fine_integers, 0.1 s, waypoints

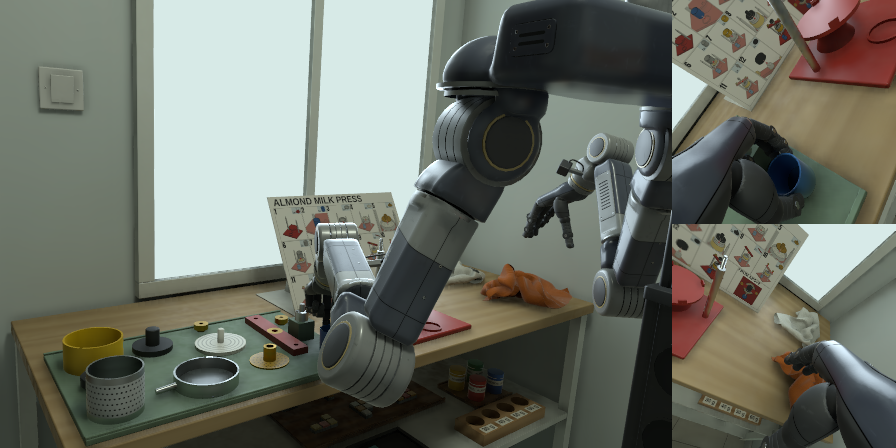R 416 -348 222, 0 0 -100, 100 0 0, 96, tips 15 -12 123, 21 106 124, 4 106 125, -13 107 122, -28 104 102. L 468 185 49, 0 1 -100, -92 40 0, 40, tips 15 -18 124, 24 -73 125, 7 -73 125, -9 -40 63, -20 -39 57. Base. Camera -409 696 452, 85 -49 -18, -49 -87 6
41560,-34755,22228,-22204,-22210,34,9600,1495,-1203,12306,2111,10564,12424,395,10632,12533,-1255,10668,12163,-2815,10435,10223,46754,18491,4934,-17149,26272,64,4035,1505,-1805,12389,2370,-7339,12524,655,-7340,12483,-943,-4030,6280,-2047,-3884,5666,0,0,0

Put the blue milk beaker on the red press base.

41559,-34752,22229,-22209,-22216,23,9600,1492,-1200,12307,2113,10562,12425,393,10631,12533,-1256,10666,12164,-2816,10434,10224,47409,11822,7522,-15262,27440,93,2551,1604,-3159,12170,2283,-6616,12416,648,-6782,12326,-994,-4107,5687,-2092,-4011,5225,-43,55,2
